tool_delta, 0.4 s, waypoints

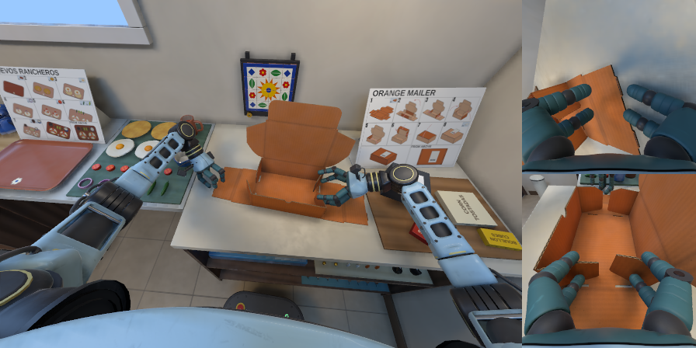R 216 519 348, -84 50 20, 19 -7 98, 83, tips 20 -47 131, 19 51 131, -19 39 132, -19 -45 131. L -161 564 384, 47 77 -44, -62 64 46, 40, tips 19 28 112, 19 -28 112, -19 -28 112, -19 27 111. Base. Head 8 52. Camera 579, 0 79 62, 100 0 0

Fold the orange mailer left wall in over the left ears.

R492500504500500501501t498498500i500498500m500510500r500496501 L496492500501501501499t500500500i500499500m500499500r500503502 E499500
